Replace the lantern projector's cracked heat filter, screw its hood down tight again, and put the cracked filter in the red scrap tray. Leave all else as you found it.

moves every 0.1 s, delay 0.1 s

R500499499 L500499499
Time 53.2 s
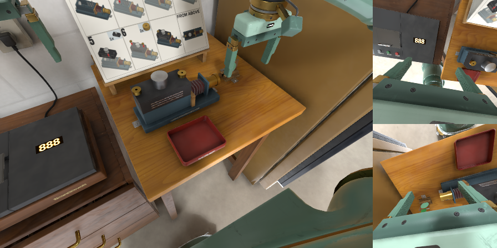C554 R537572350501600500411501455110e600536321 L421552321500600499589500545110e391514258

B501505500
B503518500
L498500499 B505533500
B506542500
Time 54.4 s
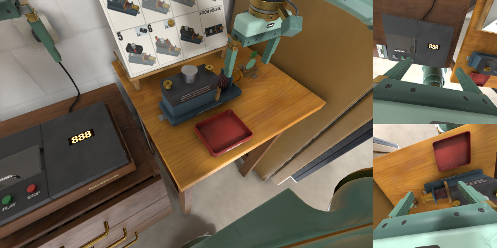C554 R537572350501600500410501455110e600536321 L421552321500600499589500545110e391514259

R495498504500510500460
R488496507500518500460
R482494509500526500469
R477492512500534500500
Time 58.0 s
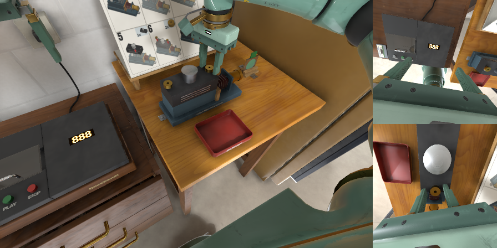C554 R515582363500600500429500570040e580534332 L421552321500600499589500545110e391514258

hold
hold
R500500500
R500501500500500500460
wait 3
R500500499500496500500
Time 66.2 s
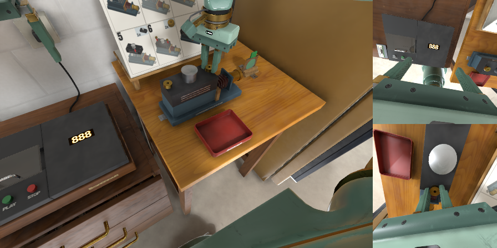C554 R515582363500600500409500542023e578520330 L421552321500600499589500545110e391514258

R499499500501443500500
R499499500501443501500
R499499500500443501500
R499499500500443500500
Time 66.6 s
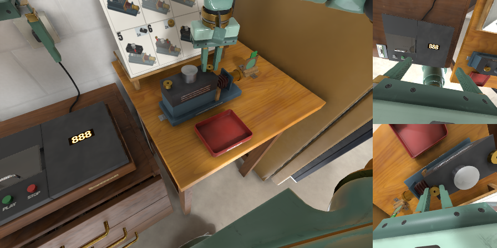C554 R515582363500600500408500461023e579525331 L421552321500600499589500545110e391514258

R499499500501443500500
R499499500501443501500
R499499500501443501500
R499499499501442500500
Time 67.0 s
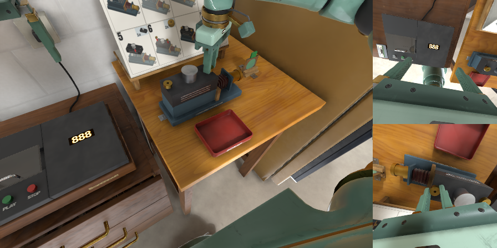C554 R515582363500600500466500406023e580530332 L421552321500600499589500545110e391514258

R499499499501442500500
R499499499501443500500
R499498499501443501500
R499498499501443501500
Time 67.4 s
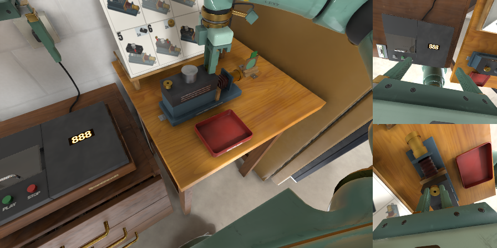C554 R515582363500600500548500412023e579535332 L421552321500600499589500545110e391514258

R499498499501443501500
R499498499501442501500
R499498499501443501500
R499498499501443501500
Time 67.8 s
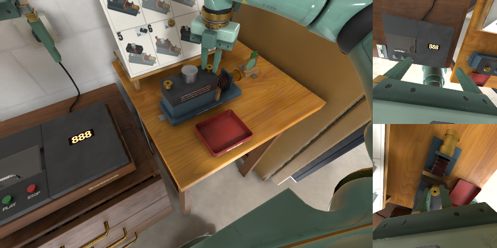C554 R515582363500600500597500477023e579540332 L421552321500600499589500545110e391514258

R499498499501443501500
R499497499500443501500
R499497499500443501500
R499496499501443501500
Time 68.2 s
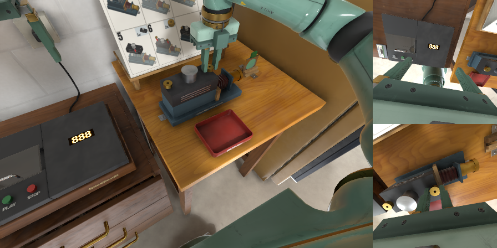C554 R515582363501600500582500557023e577545332 L421552321500600499589500545110e391514258

R499496499501443501500
R499496499501443501500
R499495499501446501500
R499495499500466501500
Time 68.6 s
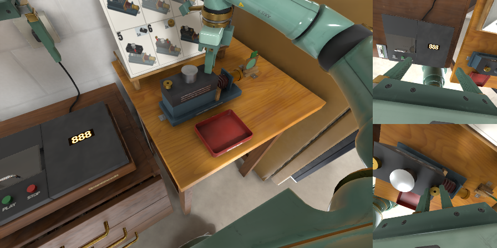C554 R515582363501600500516500599023e576550332 L421552321500600499589500545110e391514258

R499495499500487501500
hold
hold
R500499499500500500500
hold
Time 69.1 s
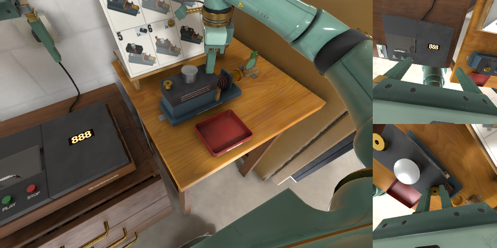C554 R515582363500600500505500600023e575551332 L421552321500600499589501545110e391514258

hold
hold
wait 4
R500499499500503500514
R500498499501522500511
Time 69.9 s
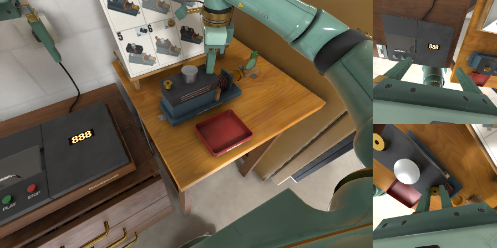C554 R515582363500600500505500600023e575551332 L421552321500600499589500545110e391514258

R499496499500544500500
R500496500500555500500
R500498500500556500500
R500500500500556500500
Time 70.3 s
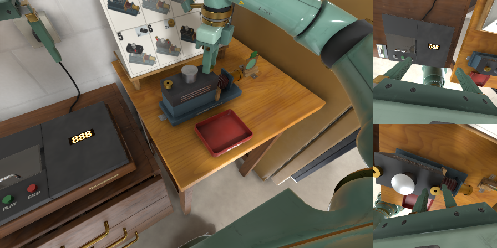C554 R515581363500600500564500577034e577545333 L421552321500600499589500545110e391514258

R500500499500556501500
R500499499500556501500
R501499500499555500500
R501499500499556500500
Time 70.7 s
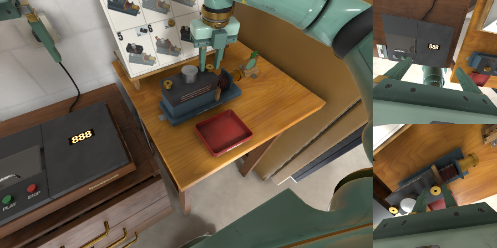C554 R515581363500600500600500504034e579539332 L421552321500600499589500545110e391514258

R500500499500556500500
R500500499500556500500
R500499499499556500500
R500499499499556500500
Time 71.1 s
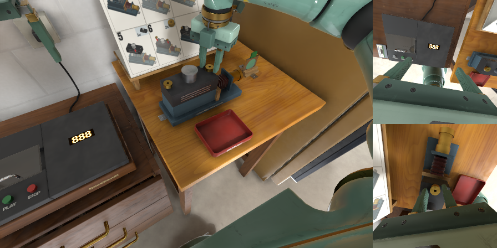C554 R515582363500600500570500428034e580534332 L421552321500600499589500545110e391514258

R500499500499556500500
R500500500500557500500
R500500499500556500500
R500499499500555500500
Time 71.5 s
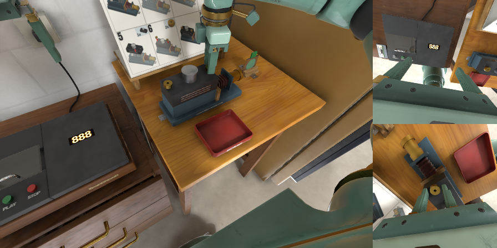C554 R515582363500600500493500400034e580530332 L421552321500600499589500545110e391514258

R500499499499556500500
R500500499499557500500
R500500500500555500500
R501499500500555500500
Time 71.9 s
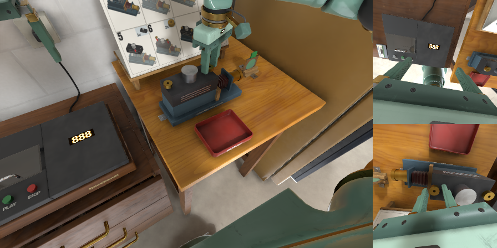C554 R515582363500600500422500438034e579525331 L421552321500600499589500545110e391514258

R501499499500556501500
R500499499500556501500
R500499500499557500500
R500500500499556500500
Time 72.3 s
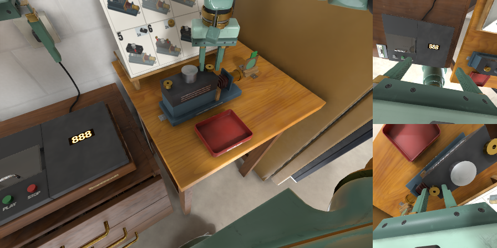C554 R515582363500600500404500526034e579520331 L421552321500600499589500545110e391514258

R500500499500553500466
R500499499500533500500
R500499499500507500500
R500499500500477501500
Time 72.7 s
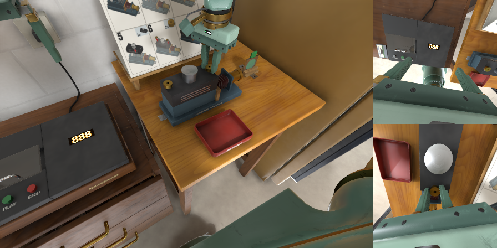C554 R515582363500600500428500569023e578518330 L421552321500600499589500545110e391514258

R500499500501455501500
R499499500501445500500
R499499500501443500500
R499499500500443500500
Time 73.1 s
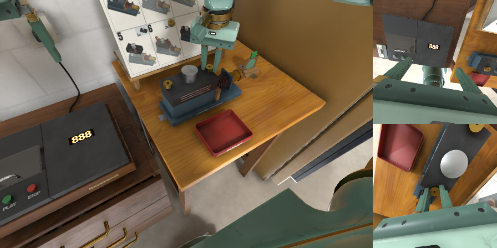C554 R515582363500600500401500513023e579522331 L421552321500600499589500545110e391514258

R499499500501442500500
R499499500501443501500
R499499500501443501500
R499499500500442500500
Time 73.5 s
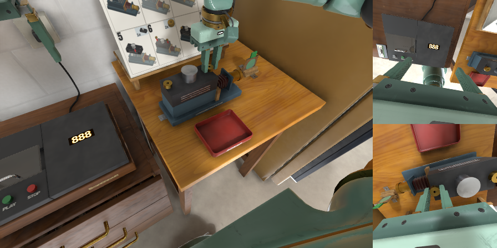C554 R515582363500600500424500435023e580528331 L421552321500600499589500545110e391514258

R498498500500443500500
R498498500501442501500
R498498500501443501500e501508500
R498498499501443501500
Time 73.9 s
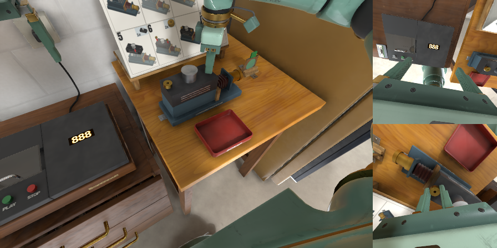C554 R515582363500600500498500400023e579532332 L421552321500600499589501545110e391514258

R498498499501443501500
R498498499501442501500
R498498499501442501500
R498498499501443501500
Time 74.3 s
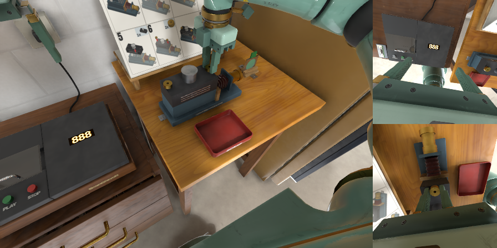C554 R515582363501600500573499431023e579537332 L421552321500600499589500545110e391514258

R499498499501443501500
R499498499501442501500
R499498499501442501500
R499497499500443501500
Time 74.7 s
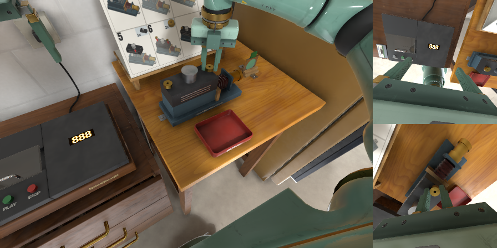C554 R515582363501600500600499508023e578542332 L421552321500600499589500545110e391514258

R499497499500444501500
R499496499501443501500
R499496499501443501500
R499496499500443501500
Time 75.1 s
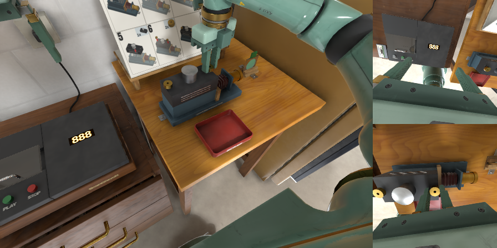C554 R515582363501600500561499579023e577547332 L421552321500600499589500545110e391514258

R500495499500447501500
R500495499500467501500
R500495499500487501500
hold
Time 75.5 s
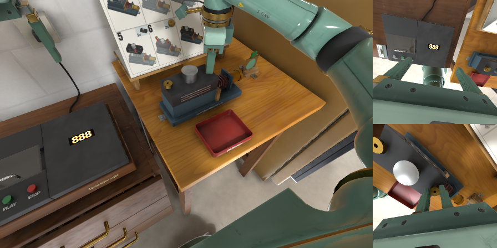C554 R515582363500600500505500600023e576550332 L421552321500600499589500545110e391514258

hold
R500499499
hold
hold
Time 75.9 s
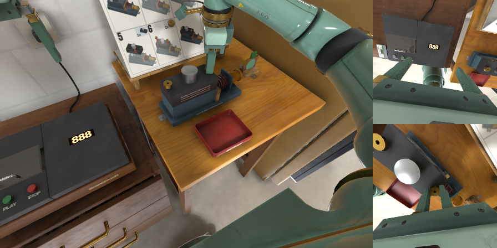C554 R515582363500600500504500600023e576551332 L421552321500600499589500545110e391514258

hold
R500497499500523500515
R500496499500546500510
R500497499500556500500
R500499500500556500500
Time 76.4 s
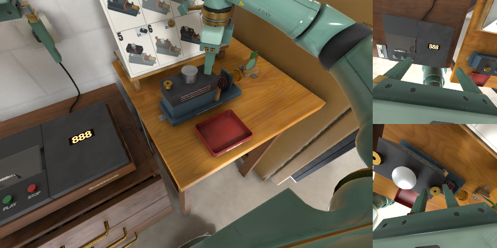C554 R515581363500600500546500589033e577546332 L421552322500600499589500545110e391514259

R500500500499557500500
R500500499499556500500
R500499499500555500500
R501499499500556500500
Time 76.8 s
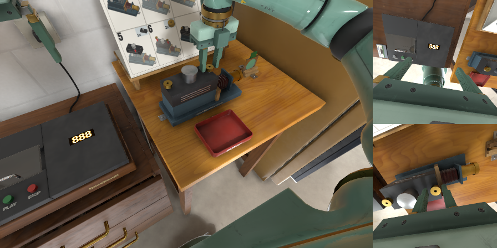C554 R514582363500600500597500525033e578540332 L421552321500600499589500545110e391514258

R501499500500557500500
R500499500499556500500
R500499500499555500500
R500500499500555500500
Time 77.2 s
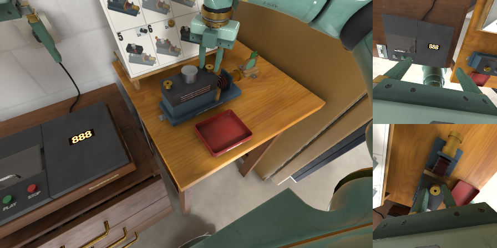C554 R515582363500600500583500445033e579535332 L421552321500600499589500545110e391514258

R500500499500556500500
R500499499500556500500
R500499499499556500500
R500500499499557500500
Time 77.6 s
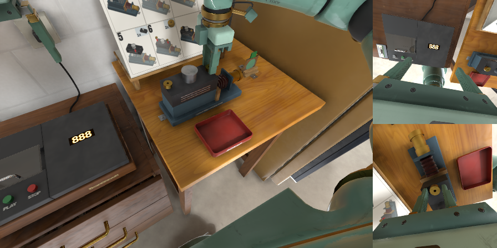C554 R515582363500600500515500401033e579530332 L421552321500600499589500545110e391514258

R500500500500556500500
R500499500500556500500
R500499499500556501500
R500499499500555501500
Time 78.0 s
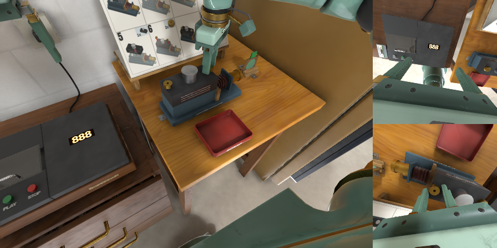C554 R515582363500600500436500423033e579526331 L421552321500600499589500545110e391514258

R501499500499556500500
R500500500499556500500
R500500500500556500500
R500499499500556500500
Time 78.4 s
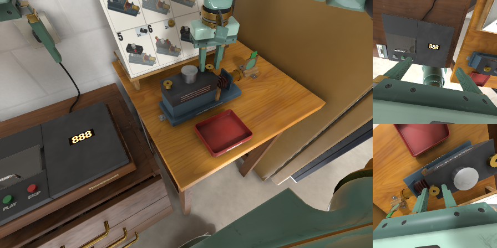C554 R515582363500600500400500495033e579521331 L421552321500600499589500545110e391514258

R501499499500557500500
R501500499500553501466
R500500499500531501500
R500499499500507500500
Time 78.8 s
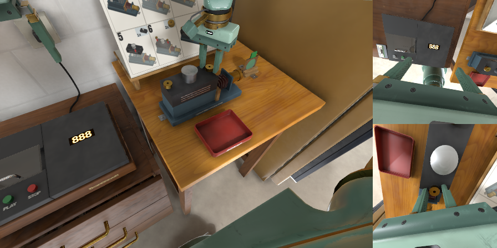C554 R515582363500600500426500567024e578517330 L421552321500600499589500545110e391514259

R499499500500478500500
R499499500500455500500
R499499500500444500500
R499499500500442500500
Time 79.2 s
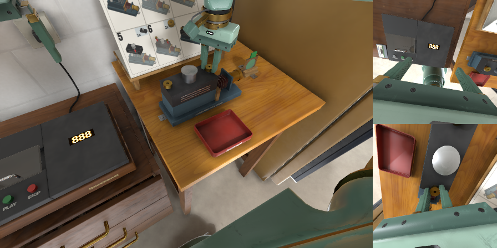C554 R515582363500600500406500533023e579521331 L421552321500600499589500545110e391514259

R499499500501443500500
R499499500501442500500
R499499500500442500500e501508501
R499499500500443500500
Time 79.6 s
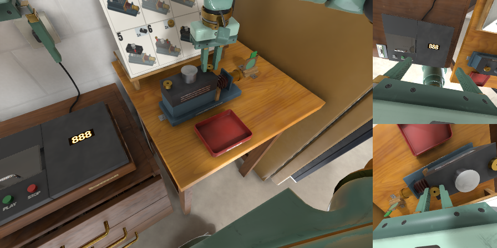C554 R515582363500600500412500452023e579525331 L421552321500600499589500545110e391514258

R499499500501443501500
R499499500501443501500
R498499500501443500500
R498499500501442500500
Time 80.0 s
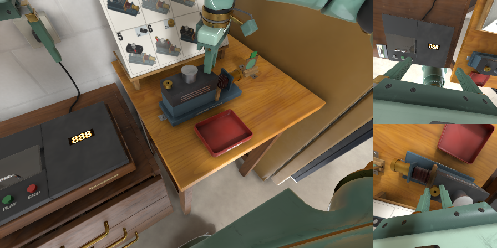C554 R515582363500600500476500403023e580530332 L421552321500600499589500545110e391514258

R498499500501443501500
R499499499501443501500
R499499499501443501500
R499499499501442500500
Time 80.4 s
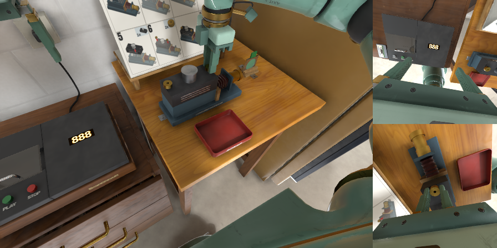C554 R515582363500600500556500417023e580535332 L421552321500600499589500545110e391514258

R498499499501442500500
R498499499501442501500
R499498499500443501500
R499498499500443501500
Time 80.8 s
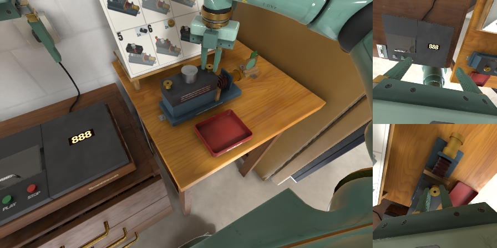C554 R515582363501600500599499487023e578540332 L421552321500600499589500545110e391514258

R499497499501443501500
R499497499501442501500
R499497499500443501500
R499496499500442501500
